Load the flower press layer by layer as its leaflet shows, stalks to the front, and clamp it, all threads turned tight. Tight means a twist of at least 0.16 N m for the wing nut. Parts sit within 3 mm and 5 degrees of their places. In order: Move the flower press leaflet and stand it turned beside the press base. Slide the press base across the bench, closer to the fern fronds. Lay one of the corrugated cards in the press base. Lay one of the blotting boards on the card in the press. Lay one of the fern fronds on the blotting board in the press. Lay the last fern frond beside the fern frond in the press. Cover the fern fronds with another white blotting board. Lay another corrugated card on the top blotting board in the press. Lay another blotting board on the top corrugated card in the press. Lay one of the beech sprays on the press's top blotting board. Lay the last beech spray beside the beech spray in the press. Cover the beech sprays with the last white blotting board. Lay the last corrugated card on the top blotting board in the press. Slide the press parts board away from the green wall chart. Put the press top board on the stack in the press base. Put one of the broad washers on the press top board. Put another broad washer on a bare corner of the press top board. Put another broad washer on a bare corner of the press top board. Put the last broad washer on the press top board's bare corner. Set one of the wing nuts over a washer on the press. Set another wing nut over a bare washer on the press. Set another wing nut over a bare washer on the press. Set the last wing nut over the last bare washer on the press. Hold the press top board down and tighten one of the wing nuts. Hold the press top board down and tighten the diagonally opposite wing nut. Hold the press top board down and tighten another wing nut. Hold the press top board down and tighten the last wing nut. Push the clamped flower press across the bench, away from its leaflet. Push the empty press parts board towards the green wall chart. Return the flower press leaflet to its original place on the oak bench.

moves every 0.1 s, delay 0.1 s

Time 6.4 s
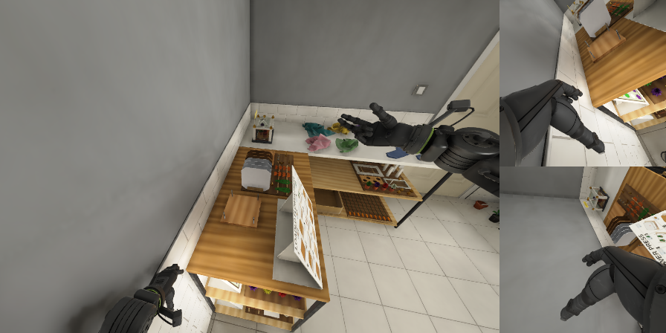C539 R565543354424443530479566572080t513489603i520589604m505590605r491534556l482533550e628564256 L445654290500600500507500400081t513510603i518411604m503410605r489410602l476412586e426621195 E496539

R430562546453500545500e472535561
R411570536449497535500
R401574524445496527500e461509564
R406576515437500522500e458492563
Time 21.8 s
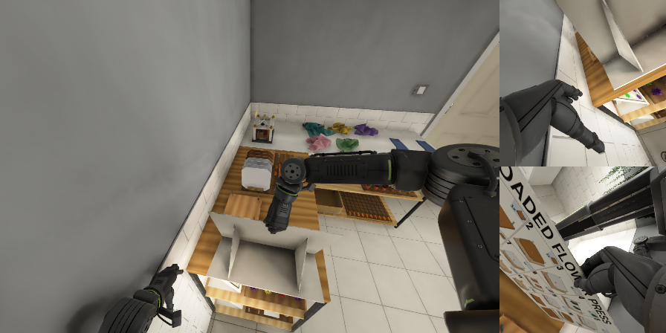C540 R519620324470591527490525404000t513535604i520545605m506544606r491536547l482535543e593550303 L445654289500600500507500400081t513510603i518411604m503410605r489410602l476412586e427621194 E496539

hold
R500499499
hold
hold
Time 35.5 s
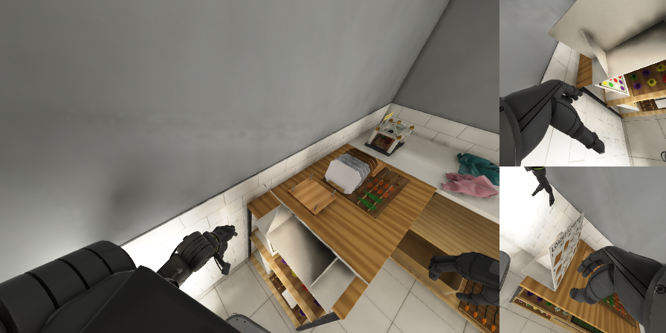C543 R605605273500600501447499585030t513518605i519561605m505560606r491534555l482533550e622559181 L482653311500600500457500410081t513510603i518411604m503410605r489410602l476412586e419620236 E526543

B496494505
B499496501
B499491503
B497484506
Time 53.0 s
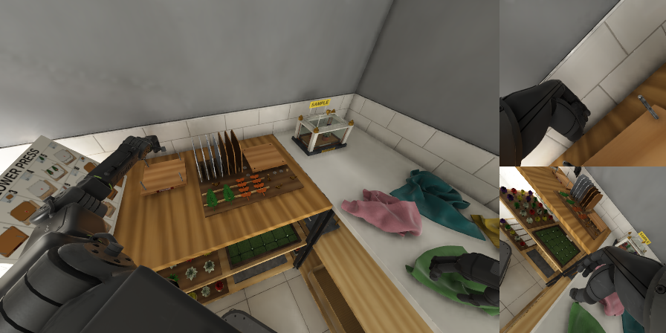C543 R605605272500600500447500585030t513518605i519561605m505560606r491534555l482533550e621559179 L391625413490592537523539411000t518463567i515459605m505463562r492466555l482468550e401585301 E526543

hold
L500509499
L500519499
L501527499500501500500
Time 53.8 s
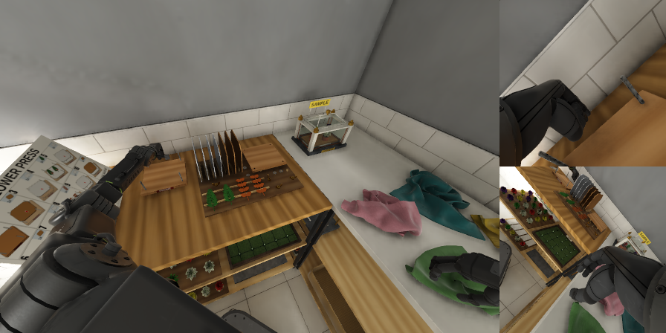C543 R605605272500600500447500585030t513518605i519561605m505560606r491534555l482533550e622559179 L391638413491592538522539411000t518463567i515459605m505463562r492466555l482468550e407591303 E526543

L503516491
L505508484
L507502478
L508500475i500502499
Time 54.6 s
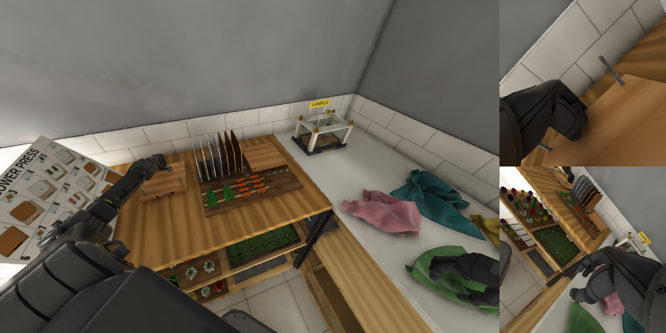C543 R605605272500600500447500585030t513518605i519561605m505560606r491534555l482533550e622559179 L396643401490592538522539411000t518463567i514456606m505463562r492466555l482468550e401597289 E526543

L508500474i501505498
L508499474i501508497
L509499474i501508497
L509499474
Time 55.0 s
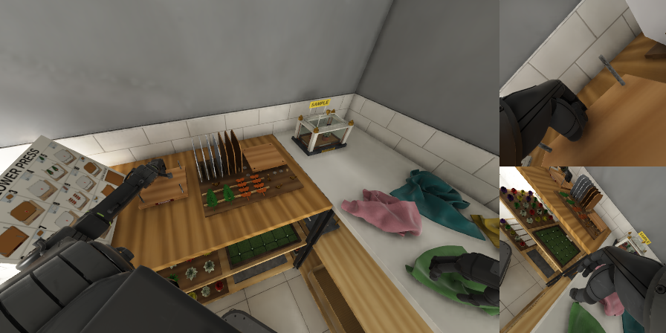C543 R605605272500600500447500585030t513518605i519561605m505560606r491534555l482533550e622559179 L399643392490592538522539411000t518463567i514459605m505463562r492466555l482468550e398600280 E526543

L509499474i501505499
L509500474i501505499e495503477
L508499474i501505498
L508500474i500503499
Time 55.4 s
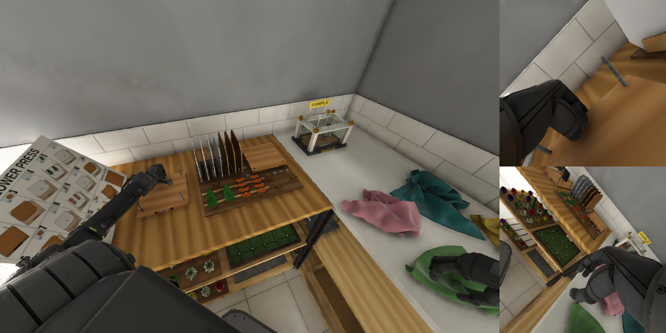C543 R605605272500600500447500585030t513518605i519561605m505560606r491534555l482533550e622559179 L402643383490592538522539411000t518463567i515461604m505463562r492466555l482468550e397601272 E526543

L508500475i500502499
L507500478i500502499
L506500483i500502499
L503499491
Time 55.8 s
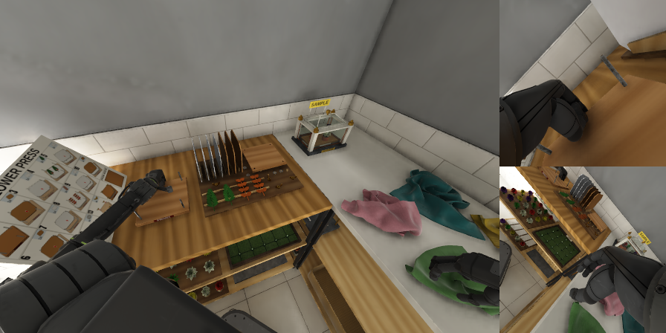C543 R605605272500600500447500585030t513518605i519561605m505560606r491534555l482533550e622559179 L405643375490592538522539411000t518463567i515461604m505463562r492466555l482468550e397603264 E526543

L501497498
L499489502i500502499
L499479503
L499468502
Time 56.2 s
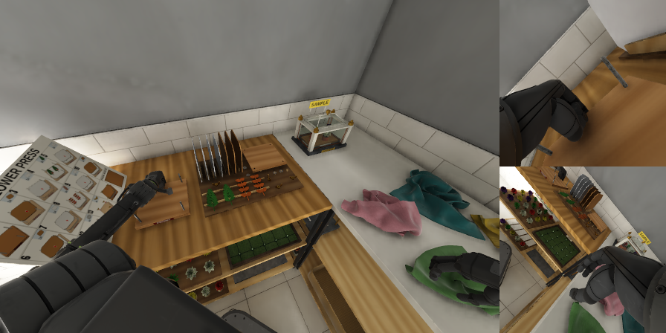C543 R605605272500600500447500585030t513518605i519561605m505560606r491534555l482533550e622559179 L405641375491592538522539411000t518463567i515462604m505463562r492466555l482468550e396601265 E526543

L499463501i500499501
L499462501i500498501e488480504
L500466500e489482503
L500477500
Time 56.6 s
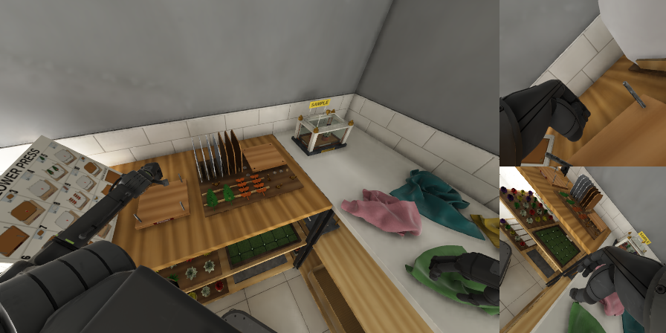C543 R605605272500600500447500585030t513518605i519561605m505560606r491534555l482533550e622559180 L405629375491592538522539411000t518463567i515461604m505463562r492466555l482468550e391595266 E526543

hold
hold
hold
hold
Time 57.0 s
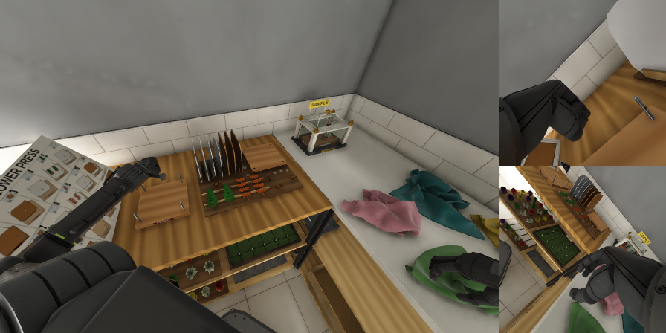C543 R605605272500600500447500585030t513518605i519561605m505560606r491534555l482533550e622559180 L405625376491592538522539411000t518463567i515460604m505463562r492466555l482468550e391594266 E526543

hold
hold
L499499500
hold
hold
L499499499
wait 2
L502492499
L506484499500502500500
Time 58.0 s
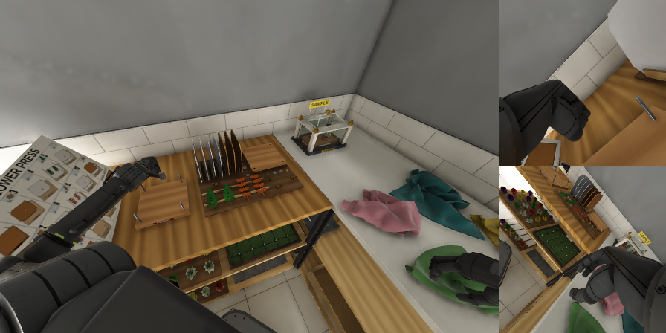C543 R605605272500600500447500585030t513518605i519561605m505560606r491534555l482533550e622559180 L404625376491592538522539411000t518463567i515460604m505463562r492466555l482468550e390593266 E526543

L517471499499506501500
L530463499497510502500
L546456500495515502500
L558454500494520503500e491463530
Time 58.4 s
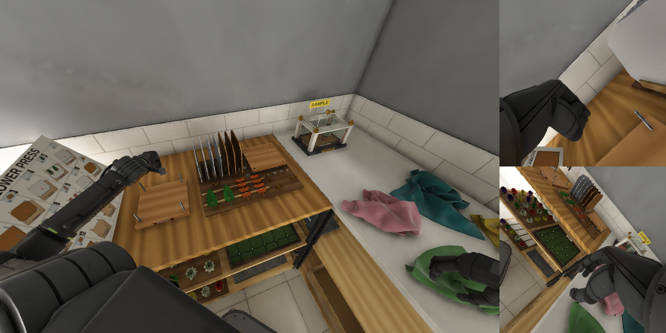C543 R605605272500600500447500585030t513518605i519561605m505560606r491534555l482533550e622559180 L412614376492593537514537408000t518463567i515460604m505463562r492466555l482468550e388587270 E526543

L565454500493523503500e494458536
L567454500492524503500e498454541
L568454500492524502500e503450544
L567454499492524502500
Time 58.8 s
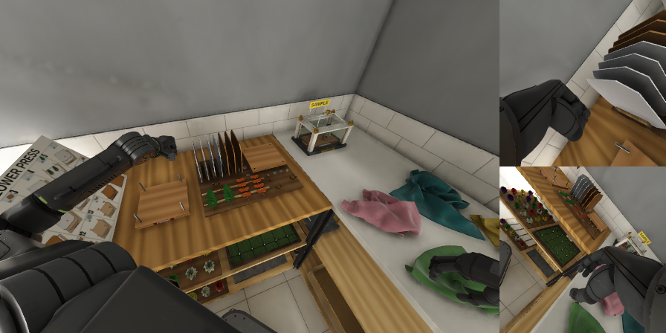C543 R605605272500600500447500585030t513518605i519561605m505560606r491534555l482533550e622559180 L435598376497596530487529405000t518463567i515460604m505463562r492466555l482468550e386571284 E526543

L567460493492524503500
L565469484492525503500
L562483470492527503500
L560495458491528503500
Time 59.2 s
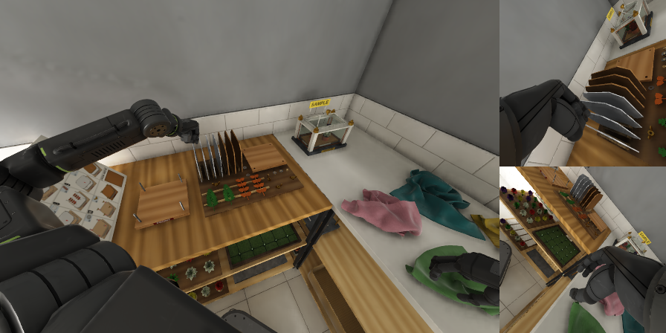C543 R605605272500600500447500585030t513518605i519561605m505560606r491534555l482533550e621559179 L459585373501598520458519411000t518463567i515460604m505463562r492466555l482468550e391554297 E526543

L558504450491529503500
L557509447491529503500
L555511447491529502500
L551510450491526502500e523471521
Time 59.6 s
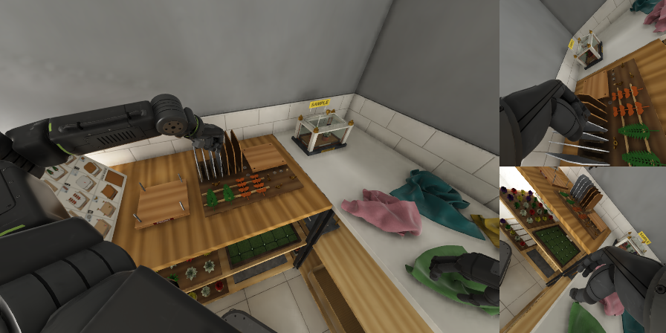C543 R605605272500600500447500585030t513518605i519561605m505560606r491534555l482533550e621559179 L480587355501600509429507430000t518463567i515460604m505463562r492466555l482468550e396543303 E526543

L540508460492521502500
L528506471494515501500
L515503484
hold
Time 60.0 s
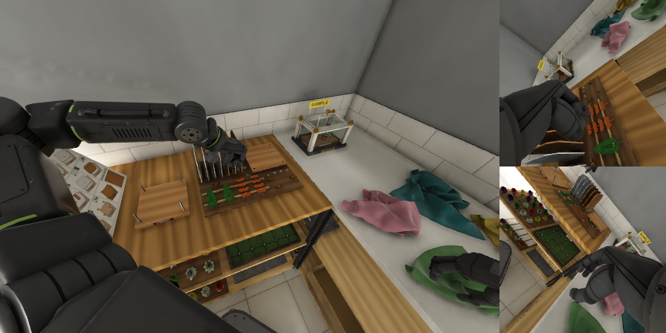C543 R605605272500600500447500585030t513518605i519561605m505560606r491534555l482533550e621559179 L493590342499600501414500448000t518463567i515460604m505463562r492466555l482468550e402536308 E526543

hold
L499499499500501499500
hold
hold
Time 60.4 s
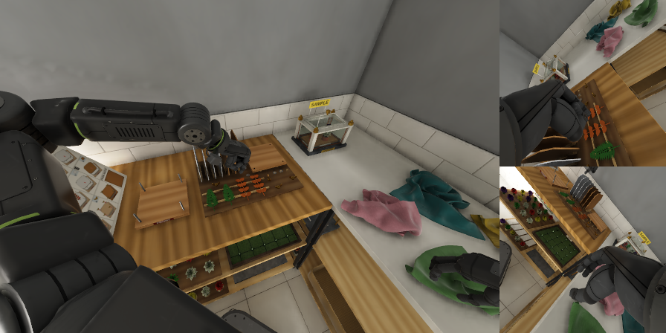C543 R605605272500600500447500585030t513518605i519561605m505560606r491534555l482533550e621559179 L494590341500600500413500450000t518463567i515460604m505463562r492466555l482468550e403536308 E526543

hold
hold
B501499506
B504498516
B506497527
